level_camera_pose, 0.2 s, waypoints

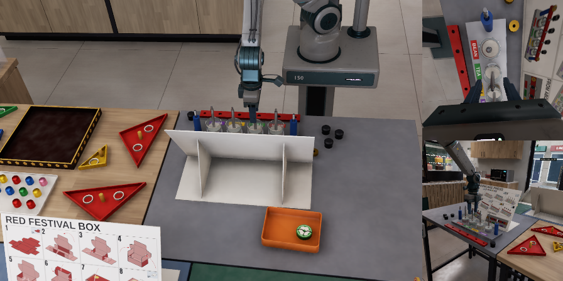R 33 1086 1236, 1 100 0, -17 0 -99, 48. Base. Camera 1202, -7 69 72, 99 10 0
R508772559501600500483500401048 B500500500

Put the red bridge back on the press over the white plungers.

R508765559
